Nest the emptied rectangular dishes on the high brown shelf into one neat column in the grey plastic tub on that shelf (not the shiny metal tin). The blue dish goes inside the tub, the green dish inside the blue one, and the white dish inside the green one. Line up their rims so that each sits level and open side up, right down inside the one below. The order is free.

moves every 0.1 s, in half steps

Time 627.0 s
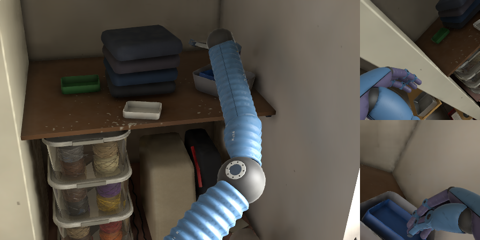C528 R543653637496591542552466579000t514538644i523545641m506547641r490546637e541663482 L381613505500600500524500403116t515527639i523389642m506389642r490388637e291617426

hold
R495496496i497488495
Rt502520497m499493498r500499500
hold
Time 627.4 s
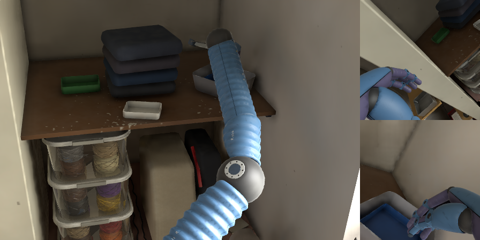C528 R542653637496591542552466578000t514539643i522546642m506546642r490544636e540662483 L381613505500600500524500403116t515527639i523389642m506389642r490388637e291617426

R496498499498496499500
R490502505497482497500t502515498i499491496m500495498
R481512515495470493500t501506499i500495498m500498499r500501501
R473524524494464492500t501500500i501498500m500499500
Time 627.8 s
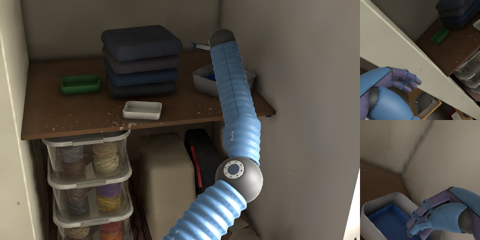C528 R540655639493592538539467586000t514537643i523545642m506545642r490544637e540664485 L381613505500600500524500403116t515527639i523389642m506389642r490388637e291617426

R466534529492464491500i500499500
R469538526495466490500
R474534517498472493500t500503499i499498499
R487524499498480496500
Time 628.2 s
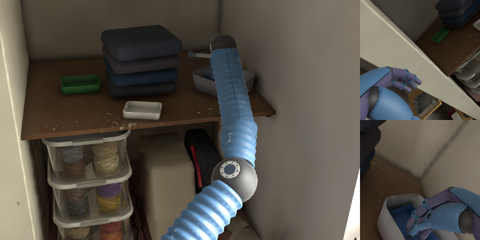C528 R535663644491594534519468593000t515536643i524546643m506545642r490545637e538669491 L381613506500600500524500403116t515527639i523389642m506389642r490388637e291617426

R496512483500488497500
R498502472500490497500
R498496466500490497500i500498499
R498494463498490496500
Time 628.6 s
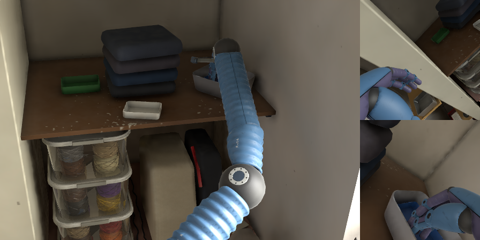C528 R535665639491594532509469594000t515537643i524546643m506546643r490545637e542672488 L382613505500600500524500403116t515527639i523389642m506389642r490388637e291617425

R499494462498490496500
R499496462500490497500
R500496463498490499500
R499496467498492499500i499498499
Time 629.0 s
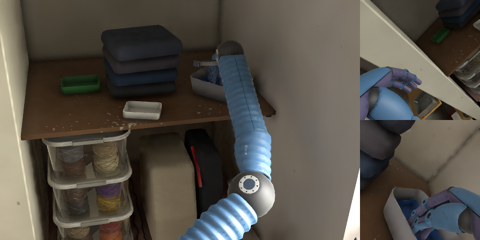C528 R535665633491595531502469595000t515537643i524546643m506546643r490545637e548674483 L381613505500600500524500403116t515527639i523389642m506389642r490388637e291617426

R498494475498494499500
Rt500501500
hold
hold
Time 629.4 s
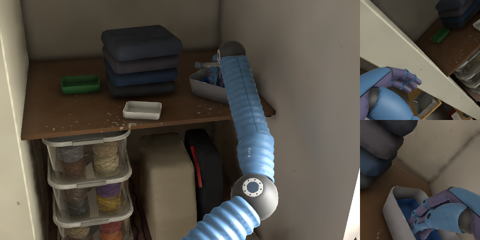C528 R535665631491595530500470595000t515537643i524546642m506546643r490545637e549674482 L381613505500600500524500403116t515527639i523389642m506389642r490388637e291617426

Rt500503500i499497499
hold
R500496494m500498499
Rt500504500
R498494490t500501500i499500499m500501499r500503500
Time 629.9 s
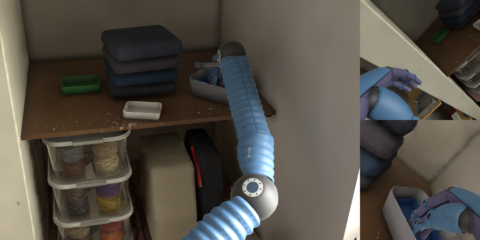C528 R535665631491595530500470595000t514536643i524545642m506545642r490545637e549674482 L381613505500600500524500403116t515527639i523389642m506389642r490388637e291617426

R498494485t500493501i501508500m500509500r500510501
R499488486t500484501i501514500m500512500r500513500
R501476496t500482501i500516500m500515500r500516500
R500458500i499512500m500512500
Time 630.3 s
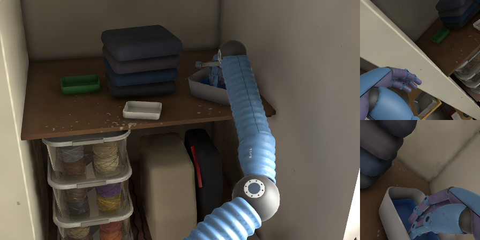C528 R536663629491595530500470595019t514523645i524559642m506557642r490558637e550674481 L382613505500600500524500403116t515527639i523389642m506389642r490388637e291617426

R498446499r500507500
R481454486501500498500
R455476469501498498500
R429494451501496498500t501500500
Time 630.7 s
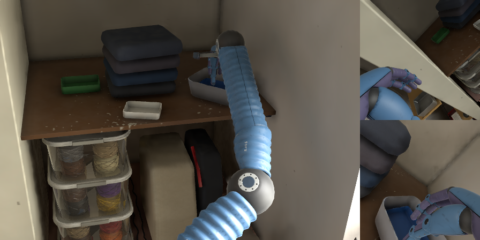C528 R532656627491595530499469595032t514518645i523565642m506565642r489565637e547670481 L381613505500600500524500403116t515527639i523389642m506389642r490388637e291617426

R414502440498496499500
R399504436498494499500
R388502436500494500500e520508477
R383504442500494500500e512506486
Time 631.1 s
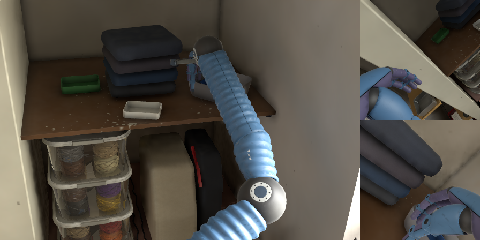C528 R512657615491595530496469595032t515518645i523565642m506565642r489565637e553671474 L382613505500600500524500403116t515527639i523389642m506389642r490388637e291617426

R379506450498492499500
R375504454498492499500
R375504454498494499500
R378504454500494500500
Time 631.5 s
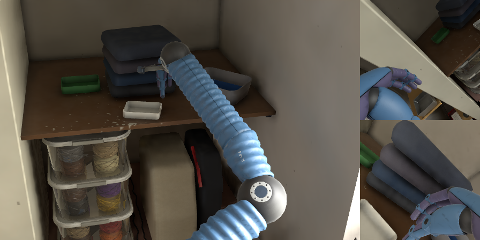C528 R487659606491595530491470595032t515518645i523565642m506565642r489565637e552668472 L381613505500600500524500403116t515527639i523389642m506389642r490388637e291617426

R378504454500492500500e483482507
R378504454500492500500e479480511
R379506455498494499500
R377504464498494499500
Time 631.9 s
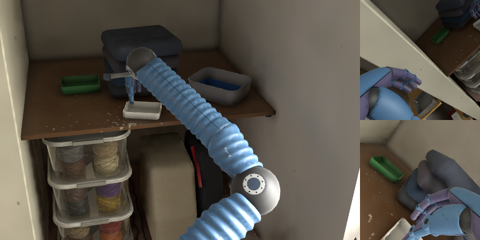C528 R462661597490595529486470594032t515518645i523565642m506565642r489565637e547662473 L382613505500600500524500403116t515527639i523389642m506389642r490388637e291617426

R374506477500492500500
R377506504500492500500
R386504539500492500500e426468557
R403502574500492500500e417478571
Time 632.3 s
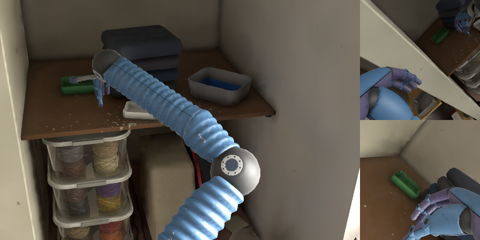C528 R437663598490595528481470594032t515518645i523565642m506565642r489565637e534653479 L381613505500600500524500403116t515527639i523389642m506389642r490388637e291617426

R423502597500492500500e414488576
R441502610501494498500e413498578
R451500614501494498500 L500496494
R456498608503494500500
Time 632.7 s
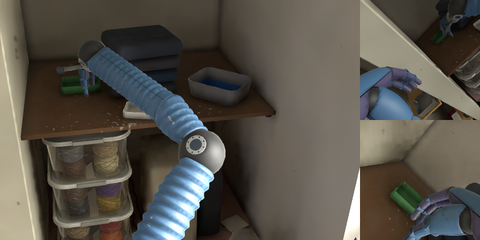C528 R423664620489596527476471593032t515518645i523565642m506565642r489565637e515651495 L381613506500600500524500403116t515527639i523389642m506389642r490388637e292617426

R460498600503494500500
R467496580503494500500
R474496560e445526550
R485494535503498500500e467522535
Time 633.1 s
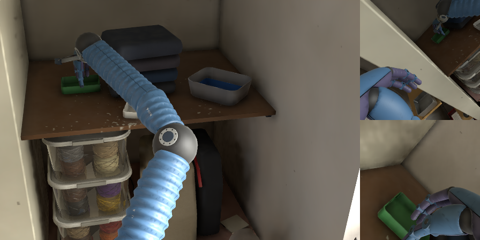C528 R416664638488596527472471592032t515518645i523565642m506565642r489565637e500654507 L381613505500600500524500403116t515527639i523389642m506389642r490388637e292617426

R495496514e486514519
R500494500503500500500e495506509
hold
hold
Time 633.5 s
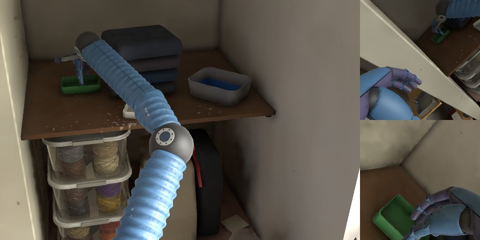C528 R416665640488595527472470591032t515518645i523565642m506565642r489565637e499655509 L382613505500600500524500403116t515527639i523389642m506389642r490388637e292617426

R494506495t500501500i500498500m500498500r500498500
R491518492t500504500i500495500m500495500r500495500
R492526493
R497524495t500504500i500495500m500495500r500495500
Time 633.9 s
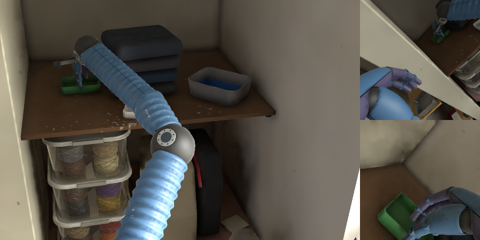C528 R415668640489595528472470591025t515521645i523561642m506561642r489561637e500656509 L381613505500600500524500403116t515527639i523389642m506389642r490388637e292617426

R500522494t500504500i500495500m500495500r500495500
R501516496500502500500t500504500i500495500m500495500r500495500
R498508496t500504500i500495500m500495500r500495500
Rt500504500i500495500m500495500r500495500
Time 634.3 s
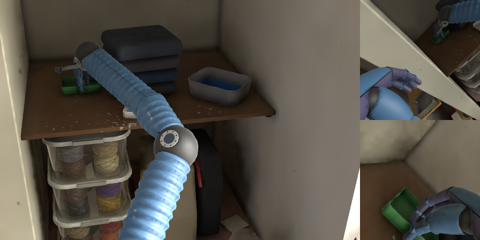C528 R415672640489595528473470592014t515525645i523555642m506555642r490555637e502657509 L382613505500600500524500403116t515527639i523389642m506389642r490388637e292617426

Rt500504500i500495500m500495500r500495500
Rt500504499i500494500m500495500r500495500
R498496496t500503499i500494500m500495500r500495500
Rt500504499m500495500r500495500
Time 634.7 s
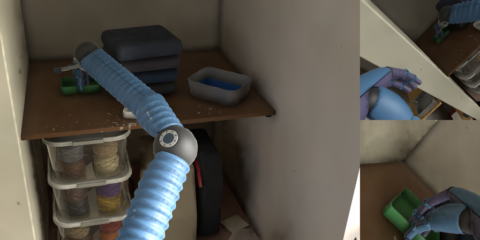C528 R415673640489595528473470592003t515530644i524548643m506548642r489549638e502657509 L381613505500600500524500403116t515527639i523389642m506389642r490388637e292617426

Rt499501500i499498499m500500499r500496500
Rt500508500i498495498m500499499
Rt500516499i497492496m500497498r500497499
Rt501521498i497490495m500496498r500497498
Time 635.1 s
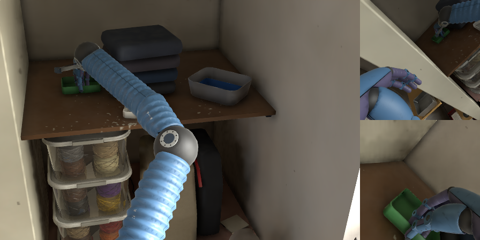C528 R415673640489595528473470592001t515531644i523547643m506547642r489546638e502657509 L382613505500600500524500403116t515527639i523389642m506389642r490388637e292617426

hold
Ri498489495m500495498r501496498
Rr501497499
hold
hold
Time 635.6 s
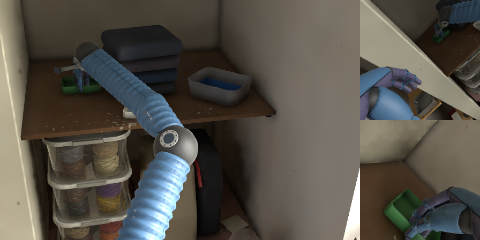C528 R415673640489595528473470592000t515532644i523547643m506546642r490546638e502657509 L381613505500600500524500403116t515527639i523389642m506389642r490388637e292617426

hold
hold
R495480493
R496464486
R498458466502502501500
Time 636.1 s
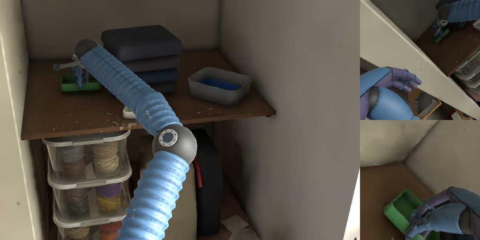C528 R415669638489595528473470592000t515532644i523547643m506547642r490546638e501656508 L381613505500600500524500403116t515527639i523389642m506389642r490388637e292617426

R502462446
R507472426500504500500
R507480416
R508486424
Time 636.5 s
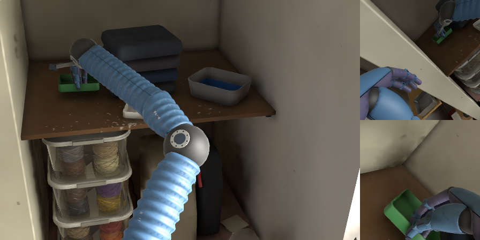C528 R417664624489595528475470592000t515532644i523547643m506546642r490546638e508651500 L381613505500600500524500403116t515527639i523389642m506389642r490388637e292617426

R506490441500502500500
R499494467
Rt502519498
hold
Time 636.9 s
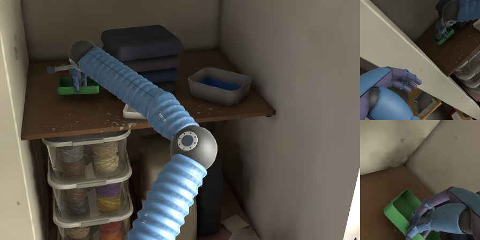C528 R417664619489595528476470592000t515532644i523547643m506546642r490546638e512649496 L381613505500600500524500403116t515527639i523389642m506389642r490388637e291617426

hold
R500494494
hold
hold
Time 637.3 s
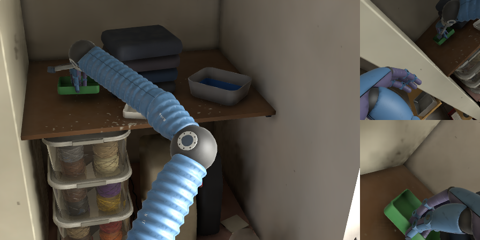C528 R417664618489595528476470592000t515532644i523547643m506546642r490546638e513649495 L381613505500600500524500403116t515527639i523389642m506389642r490388637e292617426

R500494494
R500494494
hold
hold
